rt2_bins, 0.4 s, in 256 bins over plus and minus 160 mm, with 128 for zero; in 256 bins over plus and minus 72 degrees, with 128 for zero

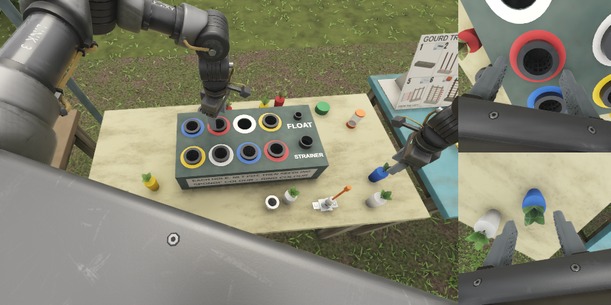R 555 -376 115, 0 0 -100, 95 -31 0, 48. L 535 197 143, 0 0 -100, -100 8 0, 68. Base. Camera 113 20 725, 46 15 -87, 31 -95 0

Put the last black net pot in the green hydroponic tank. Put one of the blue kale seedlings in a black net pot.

0 128 128 128 128 128 128 145 176 175 123 128 128 100 97 128 128 128
